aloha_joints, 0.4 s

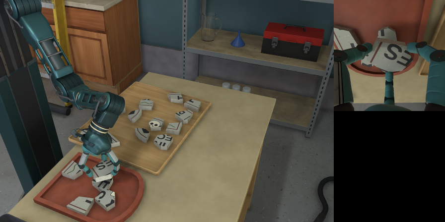R joints 19 35 74 -42 -110 -92, 509 -221 93, 4 -1 -100, 51 86 1, 73, tips 0 -44 152, 39 23 152, -39 22 152. Torso joints 718. Base. Camera 1062 -829 899, -36 72 -59, 90 44 -2
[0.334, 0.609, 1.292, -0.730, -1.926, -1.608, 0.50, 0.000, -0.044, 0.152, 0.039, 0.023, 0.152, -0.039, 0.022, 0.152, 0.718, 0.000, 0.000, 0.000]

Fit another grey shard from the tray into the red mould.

[0.573, 0.469, 1.505, -0.603, -1.593, -2.192, 0.40, 0.000, -0.033, 0.150, 0.026, 0.014, 0.149, -0.025, 0.014, 0.149, 0.718, 0.000, 0.000, 0.000]
